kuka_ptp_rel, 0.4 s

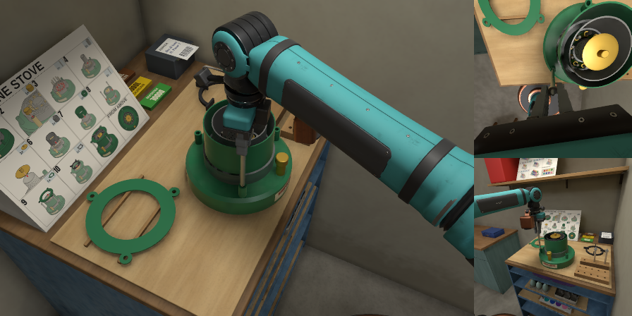R joints 36 -9 96 0 94 149, 462 -290 238, 0 0 -100, -8 -100 0, 17. Camera 366 248 827, 13 -64 -75, -98 -20 0

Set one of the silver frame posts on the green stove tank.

PTP_REL {A1 0.03, A2 -0.27, A3 2.85, A4 0.00, A5 -2.58, A6 -0.04}
GRIP(10.3)
